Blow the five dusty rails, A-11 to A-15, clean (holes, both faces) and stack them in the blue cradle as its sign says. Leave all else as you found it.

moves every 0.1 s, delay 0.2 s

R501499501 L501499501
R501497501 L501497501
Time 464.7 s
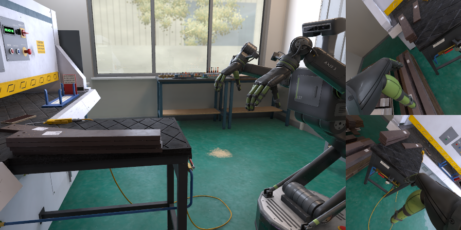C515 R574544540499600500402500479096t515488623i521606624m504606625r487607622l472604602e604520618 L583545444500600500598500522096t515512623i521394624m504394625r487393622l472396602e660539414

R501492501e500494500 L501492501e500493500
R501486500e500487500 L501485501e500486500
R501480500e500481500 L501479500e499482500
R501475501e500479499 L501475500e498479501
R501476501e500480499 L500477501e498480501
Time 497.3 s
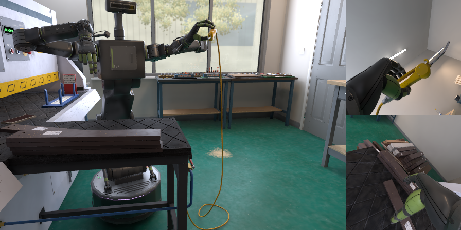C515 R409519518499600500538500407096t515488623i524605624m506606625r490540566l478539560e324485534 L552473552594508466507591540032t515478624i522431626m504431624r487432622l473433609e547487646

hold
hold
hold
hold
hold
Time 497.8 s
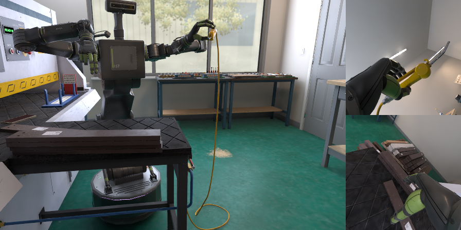C515 R409519518500600500538500407096t515488623i524605624m506606625r490540566l478539560e324485534 L552472552594508466507592540032t515478624i522431626m504431624r487432622l473433609e547487645

hold
hold
hold
hold
hold
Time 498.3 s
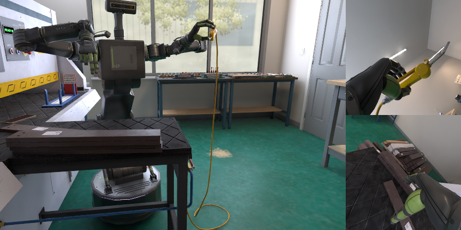C515 R409519518500600500538500407096t515488623i524605624m506606625r490540566l478539560e324485534 L552472552594508466507591540032t515478624i522431626m504431624r487432622l473433609e547487645

hold
hold
hold
hold
hold
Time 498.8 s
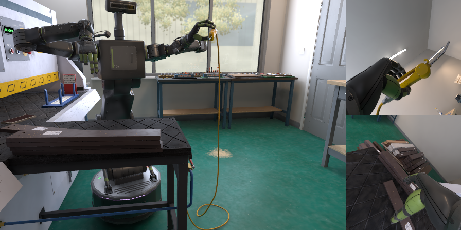C515 R409519518500600500538500407096t515488623i524605624m506606625r490540566l478539560e324485534 L552472552594508466507592540032t515478624i522431626m504431624r487432622l473433609e547487645

hold
hold
hold
Lt499487497i499508498m500502499
hold
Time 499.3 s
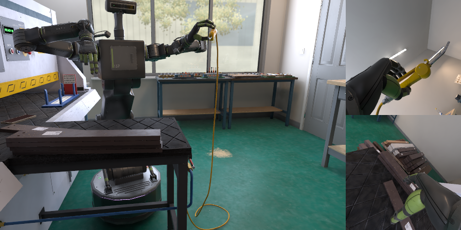C515 R409519518500600500538500407096t515488623i524605624m506606625r490540566l478539560e324485534 L552472552594508466507592540032t515478624i522431626m504431624r487432622l473433609e547487645

hold
hold
hold
hold
hold
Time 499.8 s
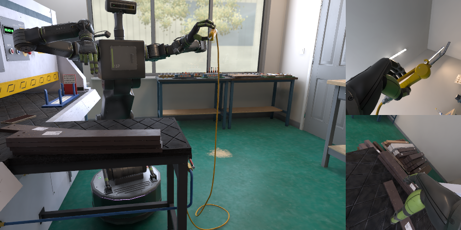C515 R409519518500600500538500407096t515488623i524605624m506606625r490540566l478539560e324485534 L552472552594508466507591540032t515478624i521432626m504431624r487432622l473433609e547487645

hold
hold
hold
hold
hold
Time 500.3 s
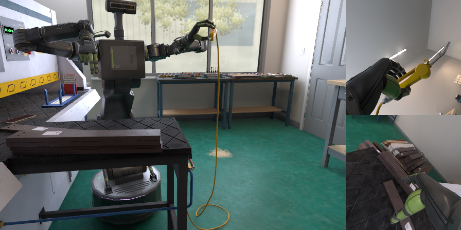C515 R409519518500600500538500407096t515488623i524605624m506606625r490540566l478539560e324485534 L552472552594508466507591540032t515478624i521432626m504431624r487432622l473433609e547487645

hold
hold
hold
hold
hold
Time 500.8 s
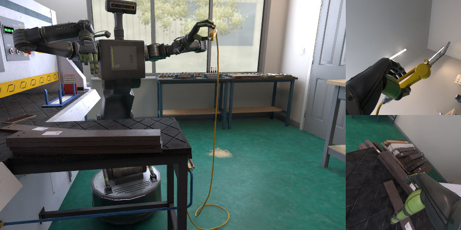C515 R409519518500600500538500407096t515488623i524605624m506606625r490540566l478539560e324485534 L552472552594508466507591540032t515478624i521432626m504431624r487432622l473433609e547487645

hold
hold
hold
hold
hold
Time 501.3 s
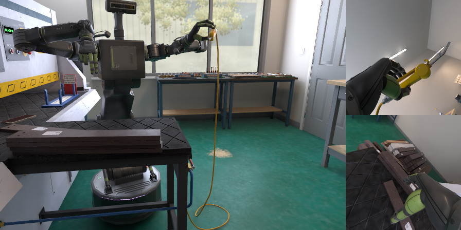C515 R409519518500600500538500407096t515488623i524605624m506606625r490540566l478539560e324485534 L552472552594508466507591540032t515478624i521432626m504431624r487432622l473433609e547487645

R496503499500501500500i500497501
R491509497500503500500t500507502i500493502m500496500r500500499l501500499
R483519494500507500500t500504501i500497501r501500500
R476527490500510500500t500509502i500495501m500495500r500500499
R470535487500512500500t500499500i500502500m500499500r500500501 Lt501487497m500501500r501502500
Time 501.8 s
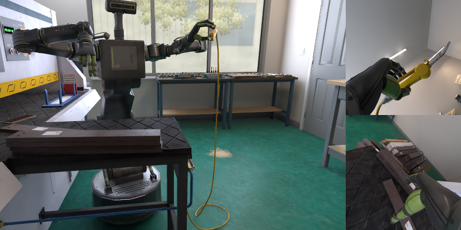C515 R405523516499600500533500406095t515492624i524600626m506603625r490540566l479539559e321488536 L552472552594508466507591540032t515478624i521432626m504431624r487432622l473433609e547487645

R466539486500513500500l500500501
R464541485499514500500
R465540485499514500500t500499500
R466540485500514499500
R466540485500514499500
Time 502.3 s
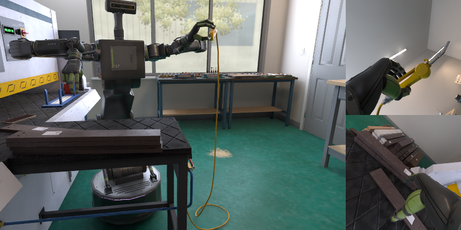C515 R388545508500600500509500400096t515491624i524602625m506602625r490540566l479539560e309497547 L552472552594508466507591540032t515478624i521432626m504431624r488433622l473433609e547487646

R465541485499514500500
R466540486499514501500
R470536488500513500500
R473530489500511500500
R480521492499508500500
